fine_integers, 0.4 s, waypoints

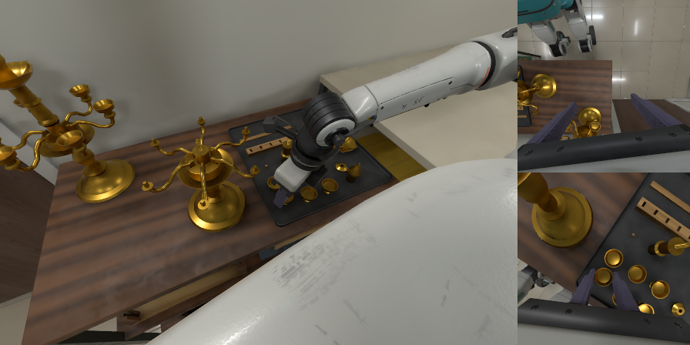R 334 -244 31, 16 5 -99, 29 -96 -1, 40. L 450 260 324, 0 0 -100, 0 100 0, 128. Base. Head -32 52. Camera 134 -40 476, 53 -33 -78, -53 -85 0
33424,-24360,3133,-30662,-4573,-2632,3989,44980,25999,32369,-29,31412,-9,12800,0,0,0,-5585,9004

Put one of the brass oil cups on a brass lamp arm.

33466,-24357,8931,-30648,-4575,-2654,3034,44984,26022,32360,-29,31411,-9,12800,4,-1,-2,-5568,9005
